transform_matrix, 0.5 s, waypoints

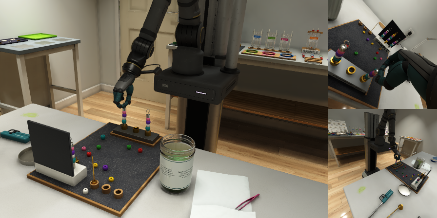R 457 -56 847, 8 -1 -100, 99 -11 8, 0, tips 15 32 90, 16 43 91, 6 38 53. Base. Camera 1120 427 1201, -82 -41 -40, -46 89 4
matrix: 0.105 0.991 0.083 0.457 0.994 -0.105 -0.008 -0.056 0.000 0.083 -0.997 0.847; gripper: 0.000; thumb: 0.015 0.032 0.090; index: 0.016 0.043 0.091; middle: 0.006 0.038 0.053
base: 0.000 0.000 0.000

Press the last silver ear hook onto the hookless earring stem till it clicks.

matrix: 0.106 0.991 0.083 0.456 0.994 -0.106 -0.010 -0.056 -0.001 0.084 -0.996 0.850; thumb: 0.015 0.034 0.089; index: 0.016 0.041 0.090
